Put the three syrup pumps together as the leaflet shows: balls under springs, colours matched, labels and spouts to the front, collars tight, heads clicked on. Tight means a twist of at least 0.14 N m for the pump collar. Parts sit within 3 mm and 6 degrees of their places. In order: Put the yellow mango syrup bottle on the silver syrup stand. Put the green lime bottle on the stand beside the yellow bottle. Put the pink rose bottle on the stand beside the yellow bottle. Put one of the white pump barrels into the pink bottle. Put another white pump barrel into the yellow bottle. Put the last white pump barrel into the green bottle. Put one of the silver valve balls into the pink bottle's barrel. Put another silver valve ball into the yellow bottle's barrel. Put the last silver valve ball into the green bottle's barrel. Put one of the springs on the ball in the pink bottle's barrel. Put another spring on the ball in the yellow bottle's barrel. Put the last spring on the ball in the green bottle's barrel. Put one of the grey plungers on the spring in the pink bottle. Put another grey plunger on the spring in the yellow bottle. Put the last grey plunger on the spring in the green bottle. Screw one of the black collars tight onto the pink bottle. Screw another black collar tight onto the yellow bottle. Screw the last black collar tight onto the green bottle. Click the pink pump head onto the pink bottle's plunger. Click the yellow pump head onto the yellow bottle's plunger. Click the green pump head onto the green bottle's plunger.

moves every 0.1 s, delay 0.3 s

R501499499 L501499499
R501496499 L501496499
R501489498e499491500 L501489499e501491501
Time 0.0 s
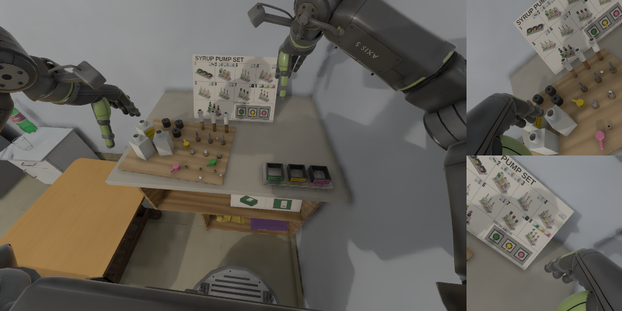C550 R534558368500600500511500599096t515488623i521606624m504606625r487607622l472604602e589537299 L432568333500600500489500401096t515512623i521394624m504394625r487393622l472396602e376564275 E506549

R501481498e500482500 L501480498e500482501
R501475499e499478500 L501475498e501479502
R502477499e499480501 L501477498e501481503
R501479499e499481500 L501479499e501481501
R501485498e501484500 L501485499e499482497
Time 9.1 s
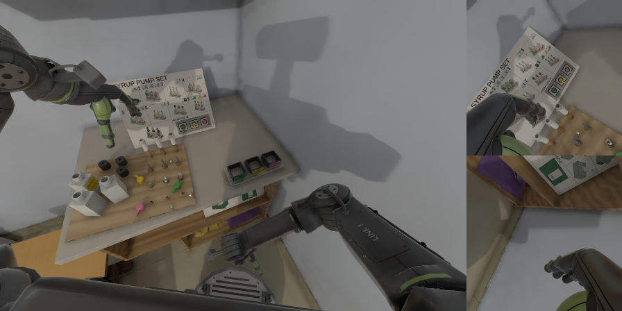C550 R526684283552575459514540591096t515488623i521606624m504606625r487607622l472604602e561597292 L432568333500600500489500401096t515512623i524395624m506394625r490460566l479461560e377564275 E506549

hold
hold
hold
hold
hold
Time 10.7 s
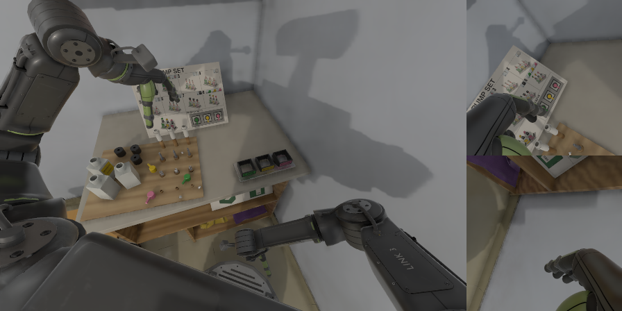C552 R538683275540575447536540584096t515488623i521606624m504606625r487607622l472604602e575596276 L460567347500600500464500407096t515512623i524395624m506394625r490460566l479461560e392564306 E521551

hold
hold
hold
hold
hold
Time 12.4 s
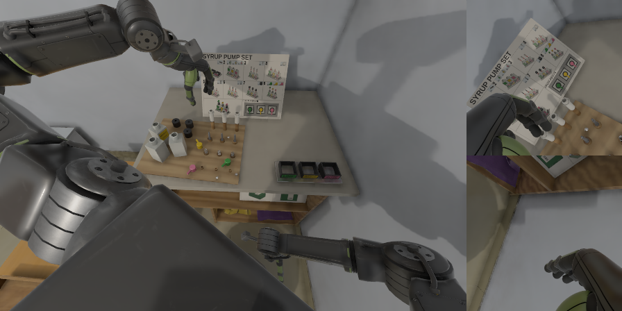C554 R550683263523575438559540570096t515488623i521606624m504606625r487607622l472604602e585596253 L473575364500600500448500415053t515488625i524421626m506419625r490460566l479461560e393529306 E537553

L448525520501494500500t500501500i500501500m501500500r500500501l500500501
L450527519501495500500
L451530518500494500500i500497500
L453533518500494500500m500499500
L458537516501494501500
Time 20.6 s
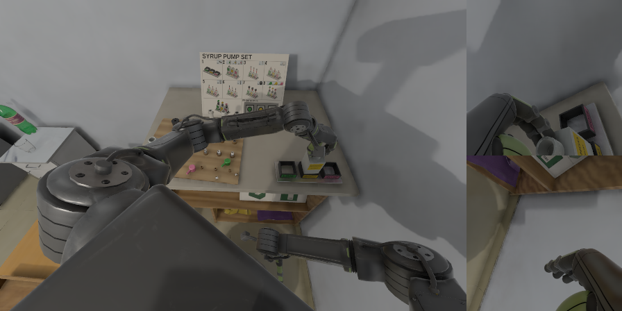C554 R549683263523575438559540570096t515488623i521606624m504606625r487607622l472604602e584595253 L573617340513599507403514479020t515471624i524435626m506436625r490457556l478458551e468590335 E537553

L504502502497500503500e507494502
L504502502497500503500
L504501502497500503500
L503502502497500503500
L503502502498500503500
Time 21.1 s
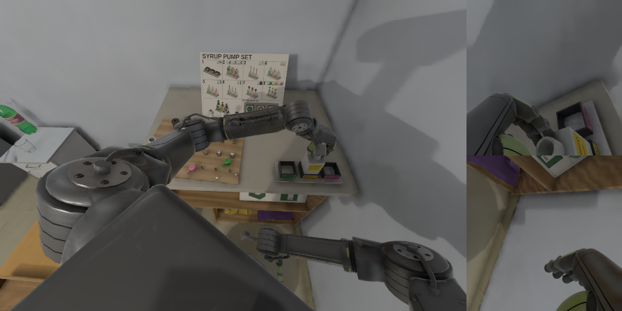C554 R549683263523575438559540570096t515488623i521606624m504606625r487607622l472604602e584596253 L574619341510599504403511479020t515471624i524435626m506436625r490457556l478458551e470589335 E537553

L503502502498500503500
L503503501498500503500
L502504502
L501504501499500501500
L501503499
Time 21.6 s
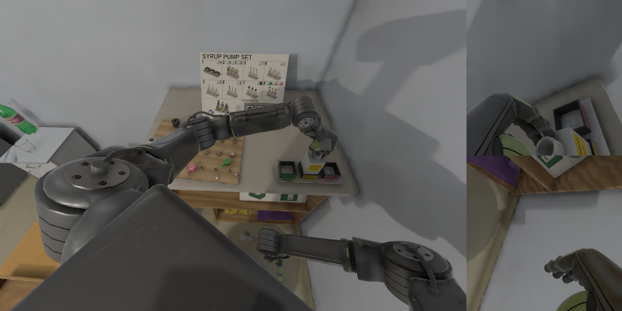C554 R549683263523575438559540570096t515488623i521606624m504606625r487607622l472604602e584596253 L575621342504600499402504479020t515471624i524435626m506436625r490457556l478458551e474587335 E537553

L500503499
L500504499
L500504499
hold
hold
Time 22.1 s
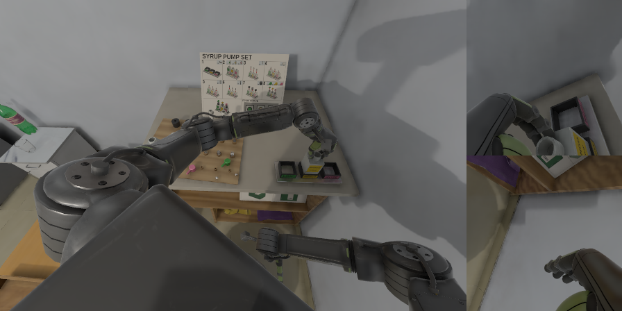C554 R549683263523575438559540570096t515488623i521606624m504606625r487607622l472604602e584596253 L576624343503600497402502479020t515471624i524435626m506436625r490457556l478458551e475588335 E537553

L499499499t502481494i498512496m500509496
Lt501492498i499505499m500504499
L499498499t500501500i500499500m500499500
Lt500503500i500497500m500497500
L500497499t500504500i500495500m500495500
L500494499t500512500i500488500m500487500r500502503l500501503
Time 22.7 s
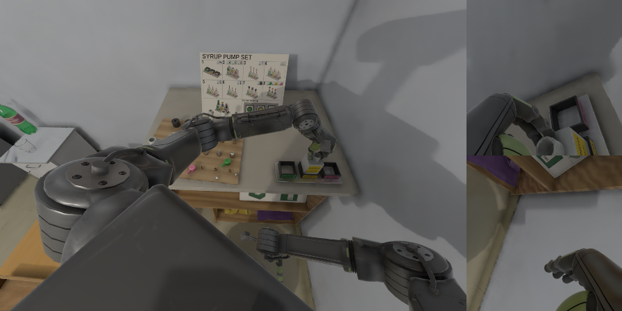C554 R549683263523575438559540570096t515488623i521606624m504606625r487607622l472604602e584596253 L576625343503600498402502479021t515471624i524435625m506436625r490457556l478458551e475588334 E537553

L499485499500497500500m500489500r500501503
L495478499500493500500t500507500i500494500r500502506l501502506
L482474502500484500500m500498500r500500504l501501503
L465474505500475501500r500501503l501502503
L450478507501470501500r500500502l501501503
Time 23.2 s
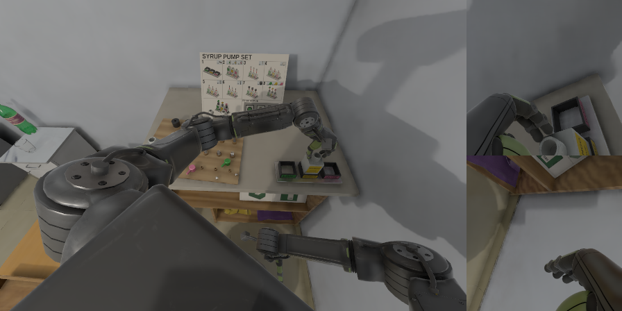C554 R549683263523575438559540570096t515488623i521606624m504606625r487607622l472604602e584596253 L576622343503600497403502477043t515482625i524423626m506425625r490458558l478459553e475587335 E537553

L441483509501468501500r500500502
L436488509500469501500r500500502
L436491509500470502500r500500502l500500501
L436494509500471502500e458494499
L435495509500472502500r500501501e455491498
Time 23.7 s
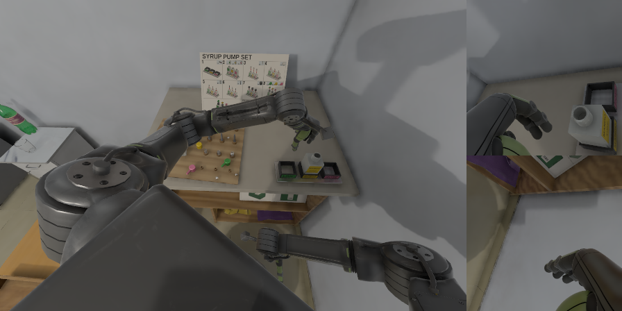C554 R549683263523575438559540570096t515488623i521606624m504606625r487607622l472604602e584596253 L555610347504600500423503436046t515484624i524422626m506422625r490459564l479461558e461586338 E537553

L435496509499473502500r500501501
L435498508499473501500
L435498507500473501500
L435499507500473502500
L435500507499474502500
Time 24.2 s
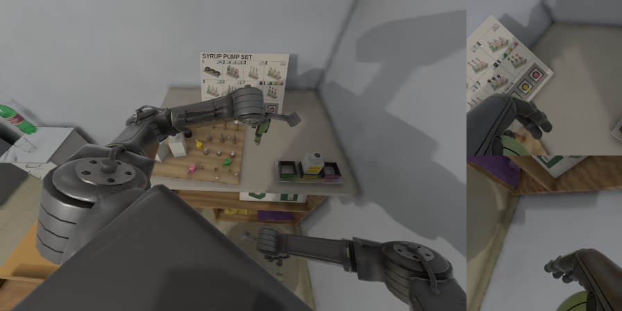C554 R549683263523575438559540570096t515488623i521606624m504606625r487607622l472604602e585595253 L520606352503600501467502406046t515484624i524422626m506422625r490460566l479461559e438583336 E537553

L435501507499474502500
L435501506499473501500
L436501505500473501500
L436502505500473501500
L436503505499472501500
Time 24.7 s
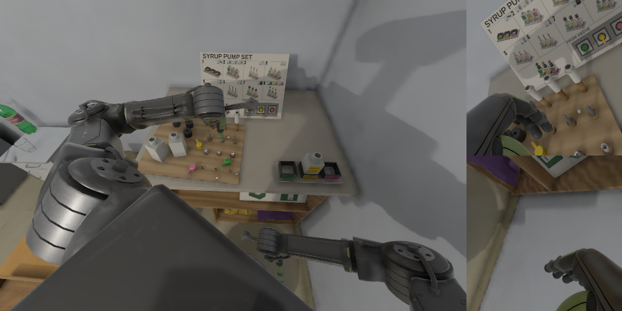C554 R550682263523575438559540570096t515488623i521606624m504606625r487607622l472604602e585595253 L489606357502600501511501401046t515484624i524422626m506422625r490460566l479461559e412571327 E537553

L436503505499471501500e488438478
L437504505500470501500e492452479
L437506504500469500500e496467482
L440509504500469500500
L452510503500471500500
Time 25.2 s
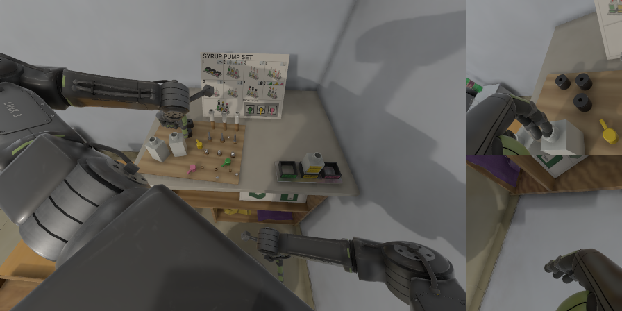C554 R550683263523575438559540570096t515488623i521606624m504606625r487607622l472604602e585595253 L449609361500600501564500423046t515484624i524422626m506422625r490460566l479461559e397537315 E537553

L466511501499475501500
L482512500499483501500
L494512499500492501500
L500507499
L501501499500499500500
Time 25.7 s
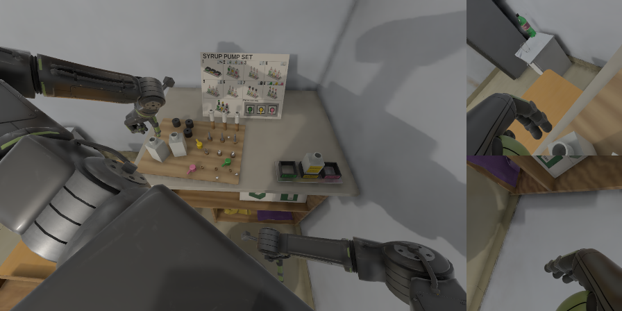C554 R550682263523575438559540570096t515488623i521606624m504606625r487607622l472604602e585595253 L423614363501600501593499464046t515484624i524422626m506422625r490460566l479461559e396528310 E537553

hold
hold
L502505498t500495500i500506500m500505500
L503511498
L502513499t500495500i500506500
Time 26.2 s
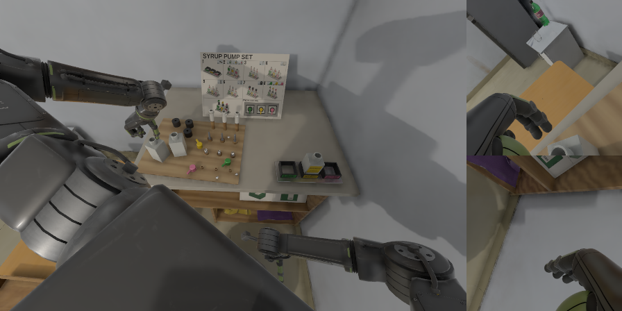C554 R550682263523575438559540570096t515488623i521606624m504606625r487607622l472604602e585595253 L419618363500600500597500476046t515484624i524422626m506422625r490460566l479461559e396531311 E537553

L501512499t500496500i500507500m500505500
L500509498t500496500i500506500
L500506498t500496500i500507500m500505500
Lt500495500i500507500m500505500
Lt500495500i500507500
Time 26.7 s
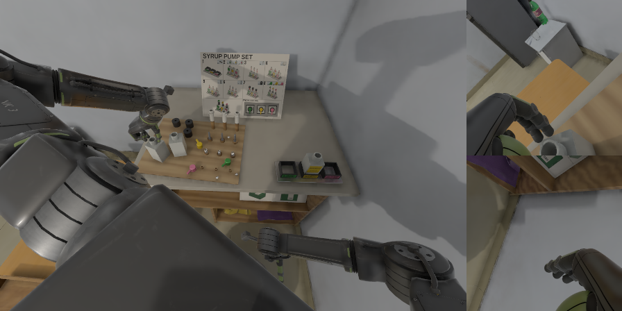C554 R550682263523575438559540570096t515488623i521606624m504606625r487607622l472604602e585595253 L420624363500600500597500476035t515478625i524430626m506428625r490460566l479461559e396535313 E537553

Lt500499500i500502499m500505500
Lm500505500
Lt501500499m500505500
Lt501494499i499504500m500501500
Lt501485497i499507499m500503498r500499498l500499498
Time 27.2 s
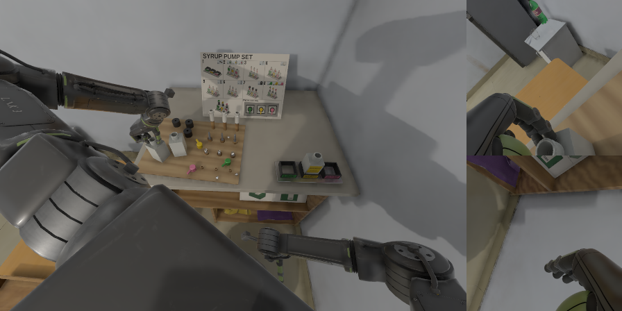C554 R550682263523575438559540570096t515488623i521606624m504606625r487607622l472604602e585595253 L420626363500600500597500476024t515475625i524437627m506435625r490460566l479461559e397536314 E537553

Lt501480495i499509497m500505497r500500497l501500497
L501496499m500507496l501499497
L501487499t502482495i498511497m500508497r500500497l501499497
L500474498m499509497r500500497
L500458498t502481495i498511497l500500498
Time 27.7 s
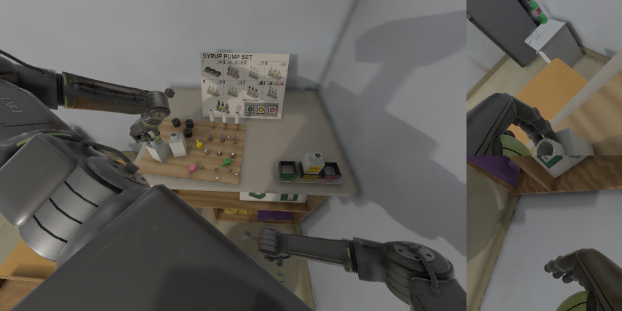C554 R550682263523575438559540570096t515488623i521606624m504606625r487607622l472604602e585595253 L420626363500600500597500475022t515474625i524437626m506437625r490460565l478461558e397536314 E537553

L501446498500502500500t503479494i498512496m499510496r500500497l500500498
L505446497500511500500t503477493i497513496m500510496l500500498
L509453497499521500500t503476492i497513495r500499497l500499498
L517465497499528500500m500510495l500499498
L525475496499532500500r500499498
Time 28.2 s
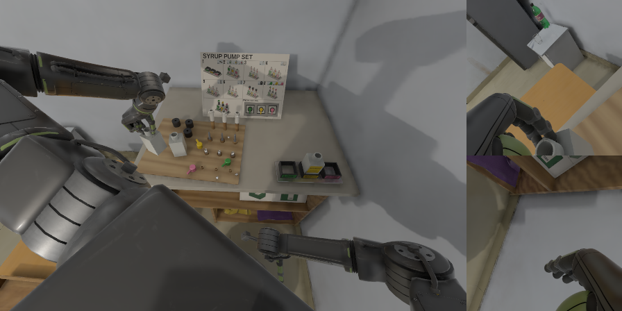C554 R550682263523575438559540570096t515488623i521606624m504606625r487607622l472604602e585595253 L420609363500600500597500474020t514473624i525438626m506438625r490460560l479460554e396526308 E537553

L530483496499533500500
L533487495499533500500
L536490495499533500500r500499499l500499500
L538492494499534501500
L540495494499534501500
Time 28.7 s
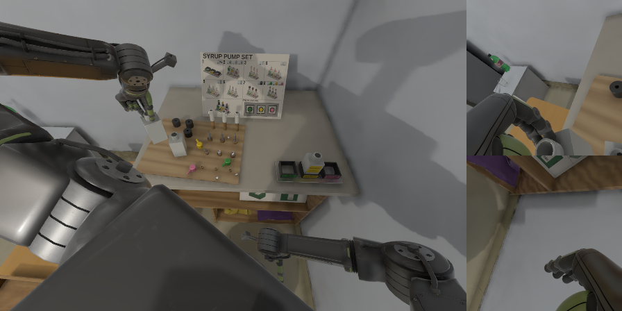C554 R550682263523575438559540570096t515488623i521606624m504606625r487607622l472604602e585595253 L431592362499600498571499430020t514473624i524438626m506438625r490459557l478459551e394515298 E537553

L541496494499533500500
L541498494499533500500
L542499493499533500500
L543500492499534501500
L543501492500534501500
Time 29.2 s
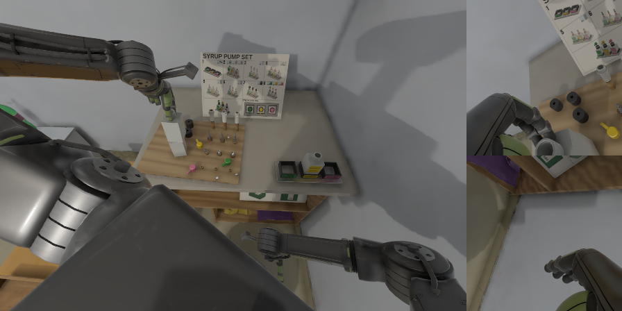C554 R550682263523575438559540570096t515488623i521606624m504606625r487607622l472604602e585595253 L451588359496600497516498401020t514473624i524438626m506438625r490458556l478458551e394517298 E537553

L543502493500533500500
L543503492500533500500
L540503492500531501500
L536503493500528501500
L536504493500528500500e521577529
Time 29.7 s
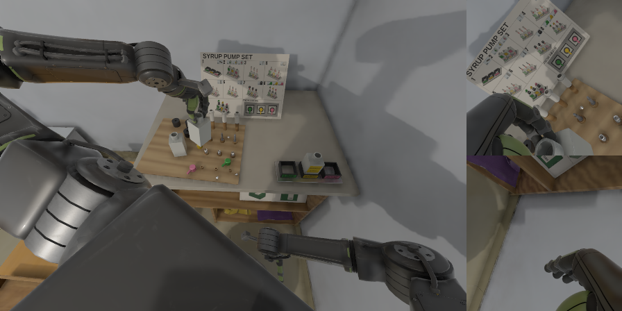C554 R550682263523575438559540570096t515488623i521606624m504606625r487607622l472604602e585595253 L474589356493600500454497411020t514473624i524438626m506438625r490458556l478458551e395527308 E537553

L539506492500530500500
L543506490501533500500
L543507489501534501500
L543507490502534501500
L542507490502533500500
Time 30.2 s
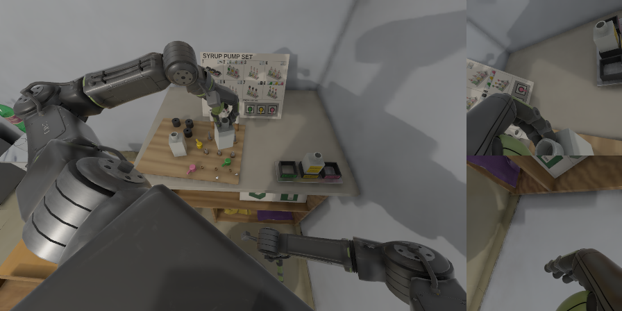C554 R550682263523575438559540570096t515488623i521606624m504606625r487607622l472604602e585595253 L496592353493600503414495450020t514473624i524438626m506438625r490458556l478458551e406562324 E537553

L540508490501533500500
L539509490501533500500
L539510490501533500500
L538510490501534499500
L537511490501534499500e545500507
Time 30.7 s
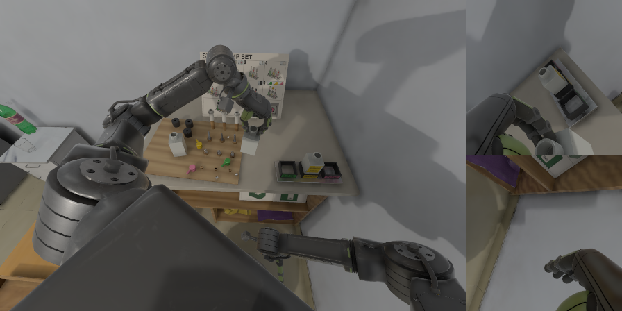C554 R549682263523575438559540570096t515488623i521606624m504606625r487607622l472604602e585595253 L519597348495599509401494511020t514473624i524438626m506438625r490458556l478458551e431579335 E537553

L535512491502533499500
L533512492502533499500
L530513492501533499500
L526513492501532499500
L520513494502530499500
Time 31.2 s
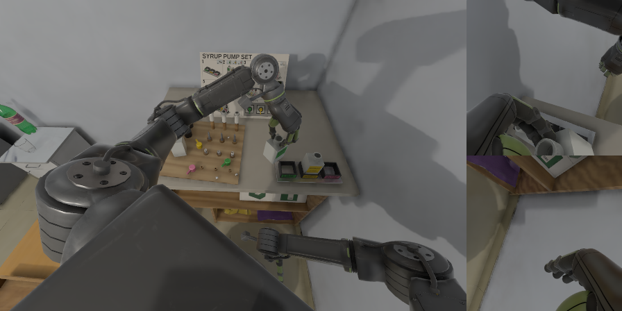C554 R549683263523575438559540570096t515488623i521606624m504606625r487607622l472604602e584595253 L539604343502599512427493568020t514473624i524438626m506438625r490458556l478458551e456582339 E537553

L512512496501524499500
L505512498501515499500
L501509498501507499500
hold
L500500499
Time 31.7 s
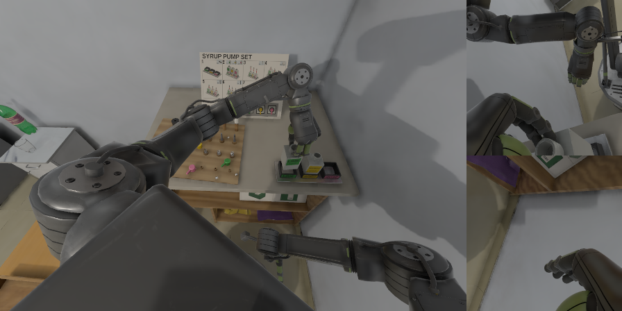C554 R549683263523575438559540570096t515488623i521606624m504606625r487607622l472604602e584595253 L552612340509599510475493597020t514473624i524438626m506438625r490458556l478458551e477581338 E537553

L500499499500500500500
hold
L500500499500499501500
L501502500500497501500
L502503500500497501500
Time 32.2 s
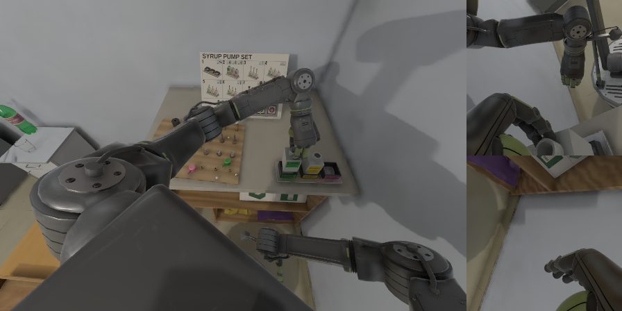C554 R549683263523575438559540570096t515488623i521606624m504606625r487607622l472604602e584596253 L553615340511599510482492598020t514473624i524438626m506438625r490458556l478458551e478581337 E537553

L501503500500498501500
L500503499
L498502497
L497501496
L497501497
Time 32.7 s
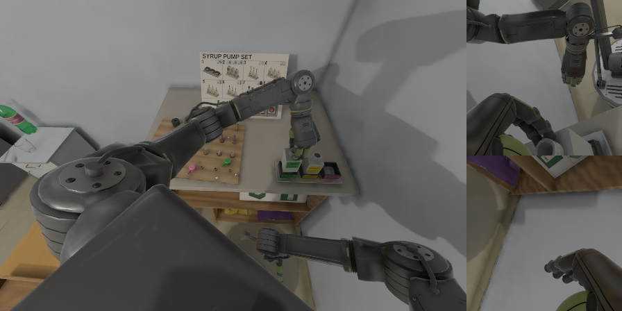C554 R549683263523575438559540570096t515488623i521606624m504606625r487607622l472604602e584595253 L553616341509599510478493597020t514473624i524438626m506438625r490458556l478458551e479582337 E537553

L499501498
L501501500498500501500
L503502501497500503500
L504502502498500503500
L505502502498500503500
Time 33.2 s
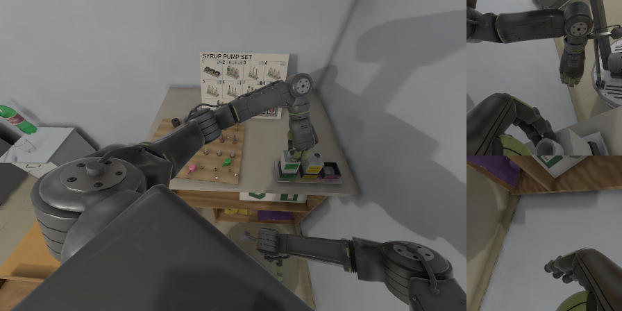C554 R549683263523575438559540570096t515488623i521606624m504606625r487607622l472604602e584595253 L552618340508599510478492597020t514473624i524438626m506438625r490458556l478458551e477583337 E537553

L504502502497500503500
L504501502497500503500
L503501502498500503500
L503502502498500503500
L503503501
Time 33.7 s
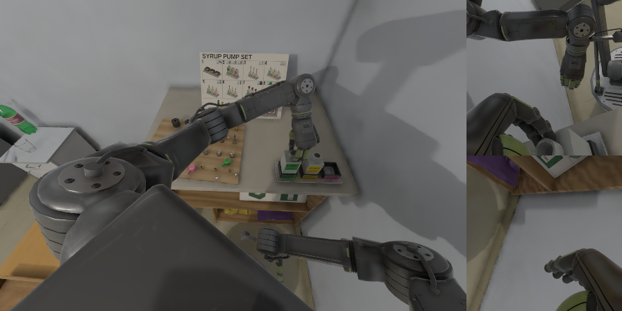C554 R549683263523575438559540570096t515488623i521606624m504606625r487607622l472604602e584595253 L554620341503600504478497598020t514473624i524438626m506438625r490458556l478458551e483581336 E537553

L502504500499500501500
L501504500499500501500
L500504499
L500504499
L500504499
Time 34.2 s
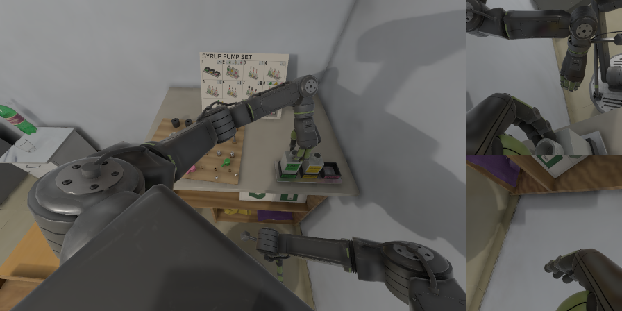C554 R549683263523575438559540570096t515488623i521606624m504606625r487607622l472604602e584595253 L555622343499600500478500598020t514473624i524438626m506438625r490458556l478458551e488579335 E537553

L500502499
hold
L499499498
hold
Lt503477493m500510496r499499499
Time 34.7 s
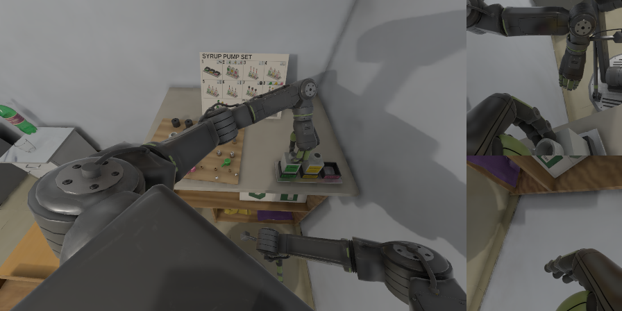C554 R549683263523575438559540570096t515488623i521606624m504606625r487607622l472604602e584596253 L556624343498600500479500598020t514473624i524438626m506438625r490458556l478458551e489580334 E537553

Lt502489497i499507498m500505498r500499500
Lt500501500i500499500m500499500r500501500
L500498499t500502500i500497500m500498500r500501500
Lt500504500i500496500m500496500
L500497499t500510500i500487500m500488500r500501502l500501502
L499496499t501511500i499486500m500486500r500501504
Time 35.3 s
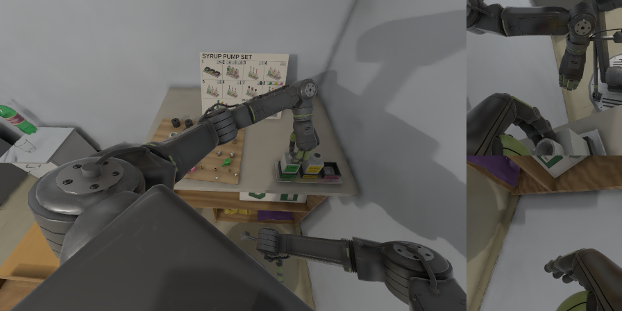C554 R549683263523575438559540570096t515488623i521606624m504606625r487607622l472604602e584595253 L555624343498600500479500598023t514474624i524437626m506436625r490458556l478458551e489580334 E537553

L499490499t501507500i499490499m500490500l501502505
L498483499t501502500i500497499m500497500r500501506l500501504
L488479501t500499500l500500503
L473480505r500500504l500500503e472494513
L456483509r500500502e455490518
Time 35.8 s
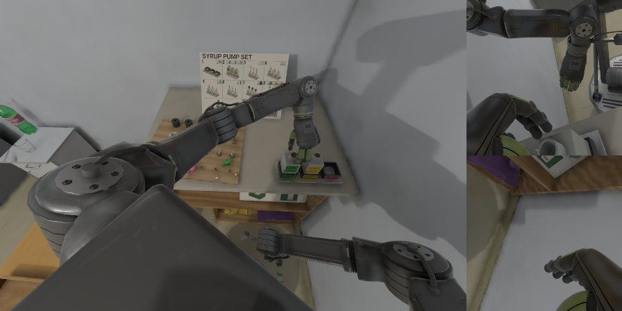C554 R549683263523575438559540570096t515488623i521606624m504606625r487607622l472604602e584595253 L555622343498600500478500598048t515485624i523422625m506422625r490459560l478460555e489579334 E537553

L443486511r500500502e444489517
L437488513e440487513
L436491513l501501501e441488507
L436493513500500500500e444491501
L437494513e447492496
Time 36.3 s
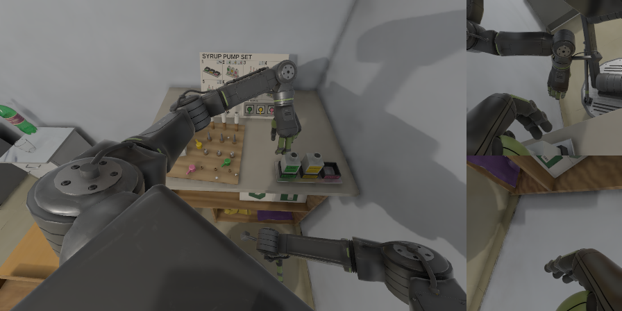C554 R549683263523575438559540570096t515488623i521606624m504606625r487607622l472604602e584595253 L535613348498600500478499598046t515484624i524422625m506423625r490460565l478460558e470575341 E537553

L437495513
L436496513
L436497514
L437498513500500500500
L437499513
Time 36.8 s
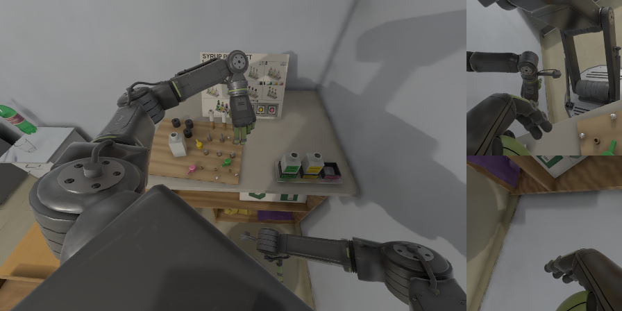C554 R549683263523575438559540570096t515488623i521606624m504606625r487607622l472604602e585596253 L500610356499600500478500598046t515484624i524422625m506423625r490460566l479461559e440570341 E537553

L437500514
L437502514
L438504513
L444506512
L453509510501500500500
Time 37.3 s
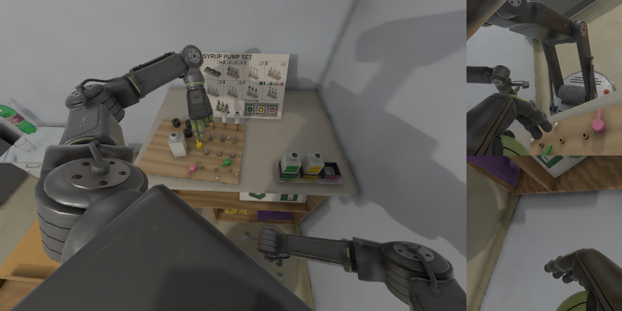C554 R550683263523575438559540570096t515488623i521606624m504606625r487607622l472604602e585596253 L468610363500600500478500598046t515484624i524422625m506423625r490460566l479461559e418564333 E537553

L469512506
L486514502
L497511500
L500505499
hold
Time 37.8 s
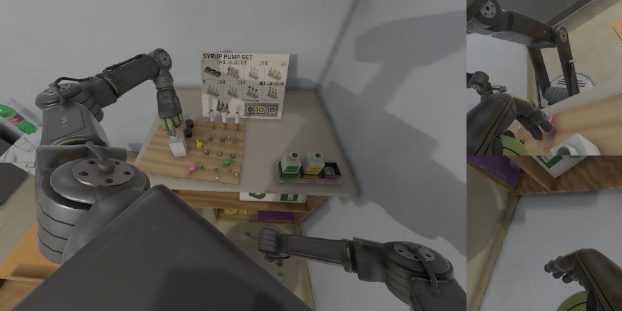C554 R550683263523575438559540570096t515488623i521606624m504606625r487607622l472604602e585596253 L440616370500600500478500598046t515484624i524422625m506423625r490460566l479461559e409560328 E537553

hold
hold
hold
L502504497t500495500i500504500m500505500
L502511497
L502513497t500495500i500504500
